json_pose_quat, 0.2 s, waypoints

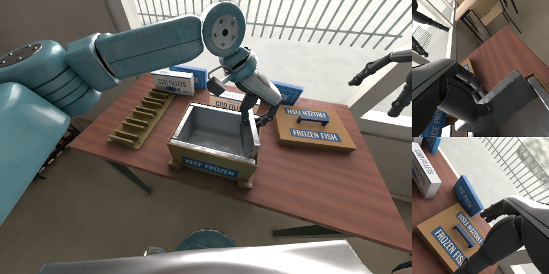R 433 -421 258, 0 0 -100, 100 0 0, 96, tips 15 -12 123, 21 106 124, 4 106 125. L 424 -146 190, 0 0 -100, 15 99 0, 11, tips 15 -32 124, 21 -59 125, 4 -58 125. Base. Head -4 53. Camera 181 -5 460, 60 -4 -80, -6 -100 0
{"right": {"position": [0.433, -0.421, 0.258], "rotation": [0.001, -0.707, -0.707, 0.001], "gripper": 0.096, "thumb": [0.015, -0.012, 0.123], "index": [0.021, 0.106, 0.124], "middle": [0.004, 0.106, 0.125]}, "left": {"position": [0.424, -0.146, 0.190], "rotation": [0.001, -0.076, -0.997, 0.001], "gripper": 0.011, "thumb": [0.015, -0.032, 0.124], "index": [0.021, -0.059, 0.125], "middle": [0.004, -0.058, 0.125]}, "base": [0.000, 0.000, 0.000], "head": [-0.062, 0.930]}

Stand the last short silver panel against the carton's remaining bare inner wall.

{"right": {"position": [0.434, -0.420, 0.258], "rotation": [0.000, -0.707, -0.707, 0.000]}, "left": {"position": [0.419, -0.156, 0.170], "rotation": [-0.001, -0.147, -0.989, 0.000], "gripper": 0.000, "thumb": [0.017, -0.044, 0.120], "index": [0.020, -0.051, 0.122], "middle": [0.004, -0.054, 0.123]}, "head": [-0.063, 0.927]}
